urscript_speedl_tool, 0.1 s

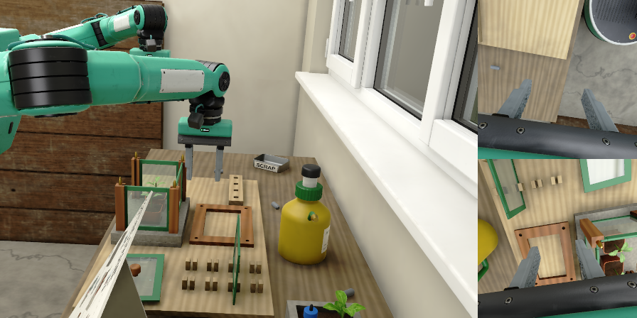R -54 374 977, 0 100 0, -100 0 -2, 50. L -243 285 1400, 0 100 0, -100 0 -1, 70. Base. Camera 567, 2 32 95, 100 -6 0

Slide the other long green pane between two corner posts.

speedl(in_tool([0.183, -0.109, 0.037, 0.00, 0.00, 0.00]), a=5) # right
rq_move(139) # right
speedl(in_tool([0.000, 0.000, 0.000, 0.00, 0.00, 0.00]), a=5) # left
rq_move(92) # left
set_base([0.000, 0.000, 0.00])
